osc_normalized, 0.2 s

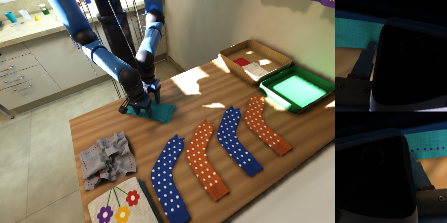R 491 -62 27, -5 4 -100, 72 69 0, 54. L 428 5 27, 4 -4 -100, -73 -69 0, 54. Base. Camera 984 -113 601, -60 21 -77, 42 90 -8

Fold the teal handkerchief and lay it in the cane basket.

[0.005, -0.005, -0.057, 0.000, 0.000, 0.000, -0.15, 0.011, -0.007, -0.056, 0.000, 0.000, 0.000, -0.15, 0.000, 0.000, 0.000]
